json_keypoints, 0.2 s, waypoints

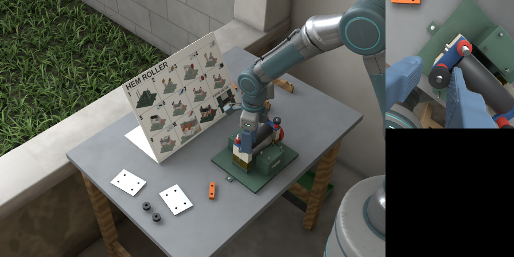R 484 109 151, 0 0 -100, 53 -85 0, 35. Base. Camera -177 817 1189, 56 -42 -72, -62 -78 -3
{"arm": {"points": [484.1, 108.8, 270.8, 469.3, 132.0, 150.8, 498.6, 85.4, 150.8]}, "base": [0.0, 0.0, 0.000]}

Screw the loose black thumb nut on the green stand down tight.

{"arm": {"points": [489.6, 110.4, 270.6, 468.2, 127.7, 150.6, 510.7, 92.8, 150.6]}, "base": [-0.1, -0.1, 0.000]}
